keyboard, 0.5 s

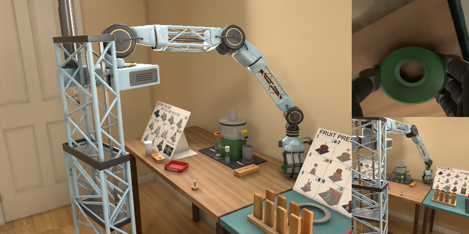R 535 678 1459, 0 100 -2, 2 -2 -100, 83, tips 0 -55 176, 30 40 178, 0 52 180, -30 40 178. Camera 707, -1 25 97, 100 5 0

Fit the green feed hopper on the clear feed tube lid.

> a29 r67 w35 q1 x15
